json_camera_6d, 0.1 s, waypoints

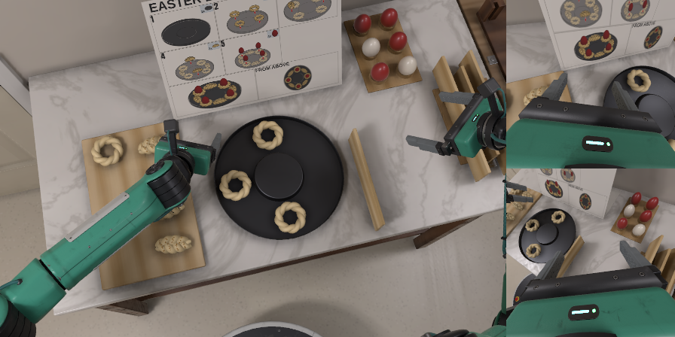R 349 -98 1019, -57 -22 79, 62 -74 24, 110. L -126 -75 1147, 17 -51 84, 98 20 -8, 88. Base. Camera 1149, -1 -32 -95
{"right": {"position": [0.349, -0.098, 1.019], "rotation": [-0.535, -0.633, -0.559, 0.625, -0.742, 0.243], "gripper": 0.110}, "left": {"position": [-0.126, -0.075, 1.147], "rotation": [0.129, -0.839, -0.529, 0.976, 0.201, -0.080], "gripper": 0.088}, "base": [0.000, 0.000, 0.000]}

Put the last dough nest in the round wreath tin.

{"right": {"position": [0.349, -0.098, 1.019], "rotation": [-0.531, -0.634, -0.562, 0.627, -0.741, 0.242], "gripper": 0.110}, "left": {"position": [-0.181, -0.067, 1.142], "rotation": [0.114, -0.843, -0.527, 0.982, 0.177, -0.072], "gripper": 0.088}, "base": [0.000, 0.000, 0.000]}
